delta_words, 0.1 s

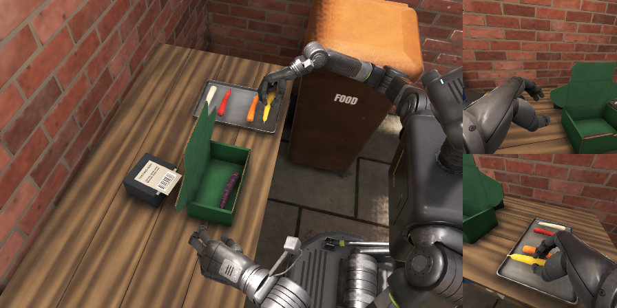R 158 872 877, -22 85 -48, -96 -10 26, 11, tips 15 31 124, 24 54 125, 6 60 125, -10 40 58, -22 41 53. L -16 736 317, -25 64 73, 90 42 -7, 40, tips 15 -19 124, 24 -74 126, 6 -75 125, -10 -40 66, -21 -39 59. Base. Camera 935, 3 80 60, 100 -3 0

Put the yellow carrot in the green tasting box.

R left 10 up 35 near 34 tipaway 1 close 11t502516495i499493497m500491496r500500499l500501498 L right 0 close 1t500500500i500500500m500500500r500500500l500500500
